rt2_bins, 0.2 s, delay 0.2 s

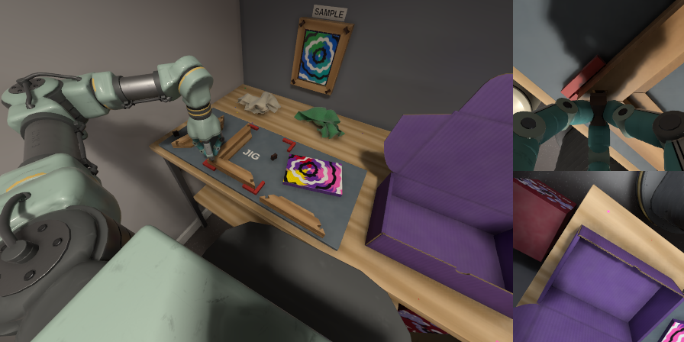R 319 -402 293, 0 0 -100, 0 100 0, 142, tips 0 -82 147, 71 41 147, -71 41 147. L 394 370 64, 0 1 -100, 95 -33 0, 6, tips 0 12 147, 10 -6 146, -9 -5 146. Base. Head 29 50. Camera 91 37 491, 56 31 -77, 48 -88 0

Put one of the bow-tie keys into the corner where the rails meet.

0 128 128 128 128 128 128 0 128 128 128 128 128 128 128 128 128 127 126 128 128 124 125 255 128 128 128 128 128 128 128 128 128 128 128 128 128 128
